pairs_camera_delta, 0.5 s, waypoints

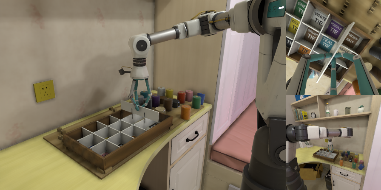R -18 61 974, -1 95 33, 64 -24 73, 0, tips 0 -9 198, 5 3 198, -3 3 198. Base. Camera 494, 0 -94 -34

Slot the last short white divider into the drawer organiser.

position x=-1 y=+14 z=+6 grip=+8 thumb thumb_x=+0 thumb_y=+13 thumb_z=-5 index index_x=-16 index_y=-9 index_z=-8 middle middle_x=+16 middle_y=-10 middle_z=-9 | base forward=+0 left=+0 turn_left=+0.0
